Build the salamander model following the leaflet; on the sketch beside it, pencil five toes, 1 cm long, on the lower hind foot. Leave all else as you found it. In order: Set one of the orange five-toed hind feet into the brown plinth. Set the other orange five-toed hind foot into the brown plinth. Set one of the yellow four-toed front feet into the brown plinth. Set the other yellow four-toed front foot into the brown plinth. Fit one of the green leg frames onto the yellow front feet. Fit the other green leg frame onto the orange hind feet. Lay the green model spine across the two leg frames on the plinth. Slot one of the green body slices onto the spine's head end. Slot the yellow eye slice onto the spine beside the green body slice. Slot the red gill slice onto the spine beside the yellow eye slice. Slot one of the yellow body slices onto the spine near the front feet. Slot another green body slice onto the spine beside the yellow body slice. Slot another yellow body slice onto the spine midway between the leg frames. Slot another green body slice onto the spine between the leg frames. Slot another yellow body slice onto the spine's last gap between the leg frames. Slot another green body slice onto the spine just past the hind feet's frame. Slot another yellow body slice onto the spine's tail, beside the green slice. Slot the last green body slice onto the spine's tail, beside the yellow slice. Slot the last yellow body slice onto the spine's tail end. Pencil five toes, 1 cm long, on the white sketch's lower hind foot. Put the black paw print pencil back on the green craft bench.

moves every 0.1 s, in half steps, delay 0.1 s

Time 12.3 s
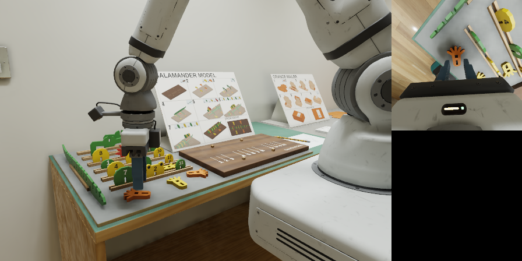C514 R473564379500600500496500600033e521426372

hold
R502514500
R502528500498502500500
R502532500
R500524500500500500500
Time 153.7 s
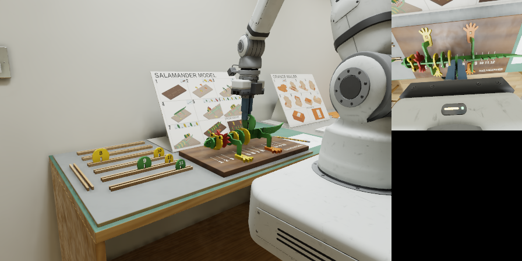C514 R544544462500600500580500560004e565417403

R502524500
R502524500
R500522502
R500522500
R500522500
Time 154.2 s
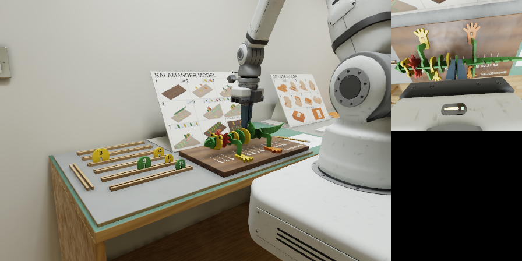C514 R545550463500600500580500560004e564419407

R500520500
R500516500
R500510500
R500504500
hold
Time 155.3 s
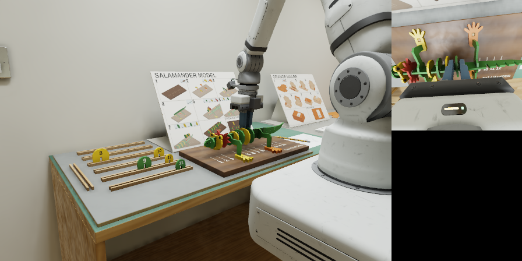C514 R544555463500600500580500560014e563421410

hold
R500478500
R496456499500498500500
R477436491500490500500
R455434484500482500500
R426456477500472500500
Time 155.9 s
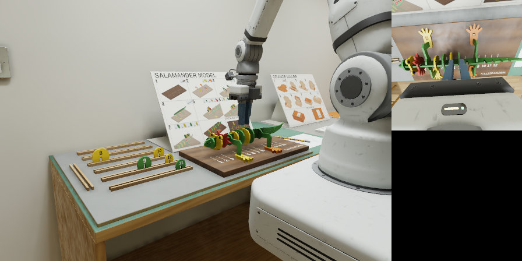C514 R540543461500600500575499566014e564416402

R409486471498464500500
R400502469498460500500
R398504469500460500500
R399502467500460500500
R399502467499460502500
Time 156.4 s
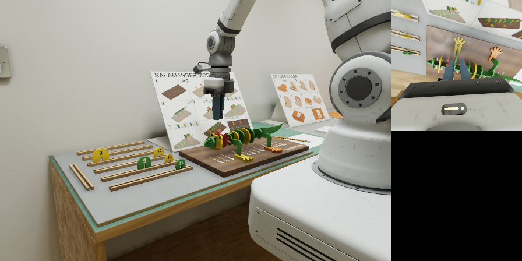C514 R515542453501600500549499587014e553418399

R400502469499460502500
R400502469500460502500
R399502467500460500500
R399502467498460500500
R400502469499460502500
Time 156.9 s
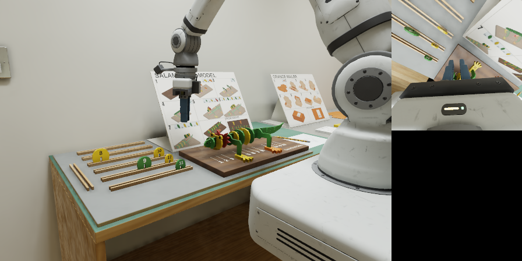C514 R489542444501600500514500599014e541422397

R400502469500460502500
R397502467500460502500
R397502467500460500500
R400502469500460500500
R402502468500460502500
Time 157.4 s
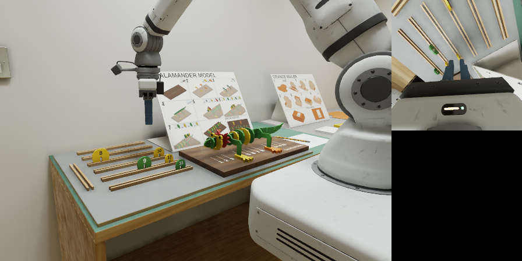C514 R462543435501600500478500598014e526429395

R401502466499460502500
R399502467499460502500
R400510469500462500500
R407520471500464500500
R431542478500472502500
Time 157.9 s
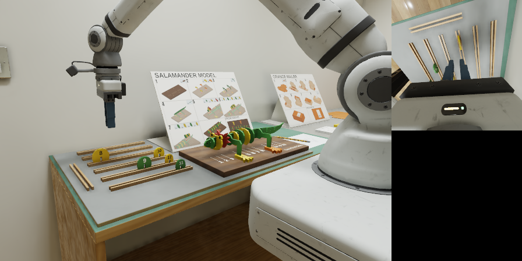C514 R437545426501600500446501584014e511441393

R458558488500484502500
R482552494500492502500
R494538499
R502524500
R502514500
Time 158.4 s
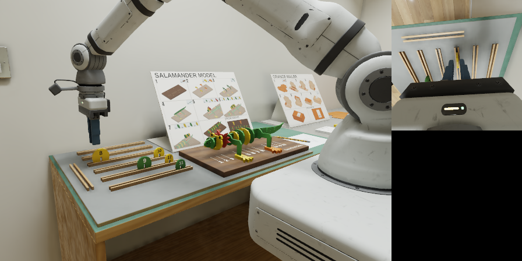C514 R431557425500600500439500579014e505449394

R500506500
hold
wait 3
R500514500500500498500
R499530502
R498534500
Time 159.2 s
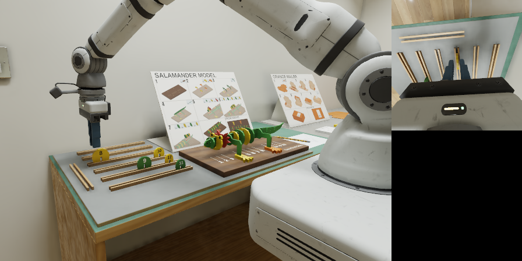C514 R431560425500600500439501579014e503451395

R500526500
R502518500
R500512500
R500506500
hold
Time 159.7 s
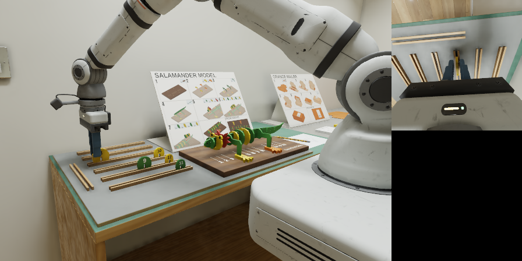C514 R431565425501600500439501579014e502454395

hold
R500500500500500500486
hold
hold
R500498500
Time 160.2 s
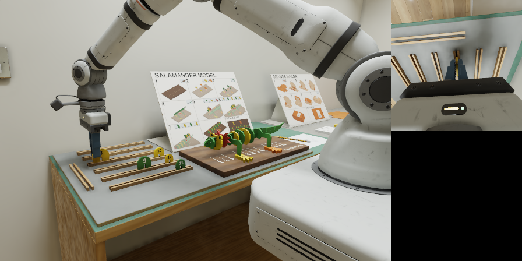C514 R431565425501600500439501579004e502454395

hold
hold
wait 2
R500482500
R500460500
R500430500
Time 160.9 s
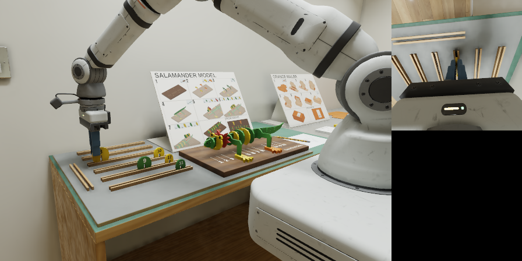C514 R431562425500600500439501579004e503452395

R504410499500502500500
R513398503500506500500
R529400509500512500500
R561428520500522498500
R587462528500532498500
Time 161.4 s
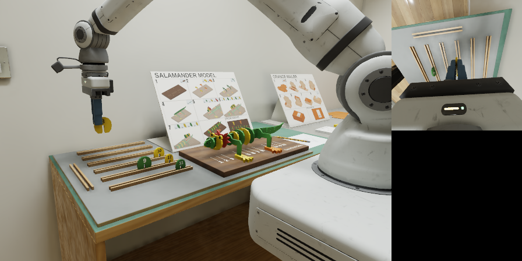C514 R437539427500600500446500584004e513438393

R601488533500538500500
R605496534500538500500
R605500534500538498500
R603500535500540498500
R603500535500540500500
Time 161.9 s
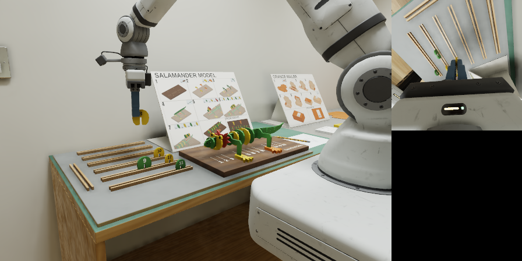C514 R464537436500600499478501598004e529427395

R605498534500540500500
R605498532500538498500
R603500533501538498500
R603500535502540500500
R605500534500540500500
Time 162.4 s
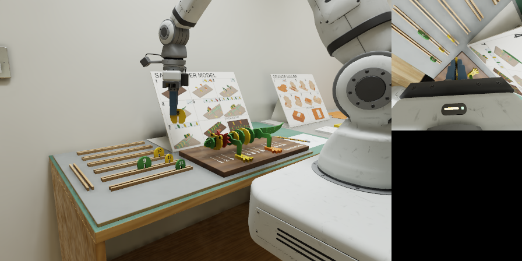C514 R491537445500600500514500599004e544420396

R605500534500538500500
R603500535500538498500
R603500533500540498500
R603498535500540498500
R603498535502538500500
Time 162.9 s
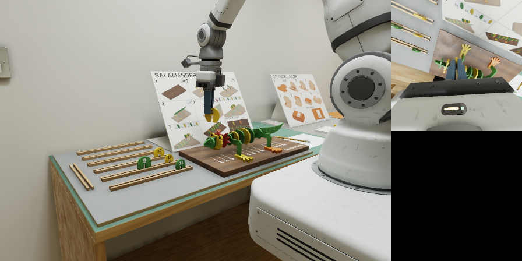C514 R518537455499600499548501588004e557416397

R603500535502538500500
R603500533500540498500
R601502533500538498500
R588508530500532498500
R570514524502526500500
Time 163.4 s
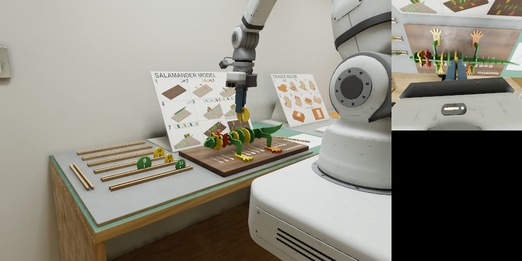C514 R543538464499600500574501567004e567415400

R543522514501516498500
R520526505500508498500
R504522501
R500514502
hold
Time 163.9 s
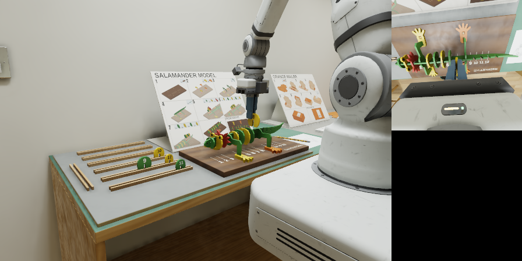C514 R549543466500600500579500561004e568417404

hold
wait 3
R500508500
R500516502
R500520502
R500520502
